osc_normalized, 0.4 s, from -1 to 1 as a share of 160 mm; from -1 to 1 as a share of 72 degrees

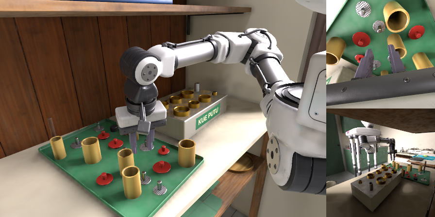R 563 126 116, 20 -6 -98, 25 97 -1, 30. Base. Camera 154 345 420, 75 -53 -40, -59 -81 -3

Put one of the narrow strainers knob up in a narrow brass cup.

[-0.008, -0.003, -0.001, 0.055, 0.123, -0.174, 0.45, 0.000, 0.000, 0.000]
